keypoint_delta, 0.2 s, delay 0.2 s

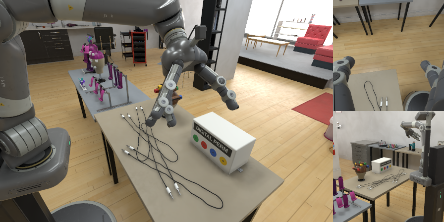R 90 206 349, 33 66 -68, -91 3 -41, 144, tips 0 -85 177, 30 119 162, 0 82 179, -30 119 162. Camera 724, 2 52 85, 100 -3 0

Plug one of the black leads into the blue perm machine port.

R474534574449547526543474492t500513499i500505495m500483499r500505495
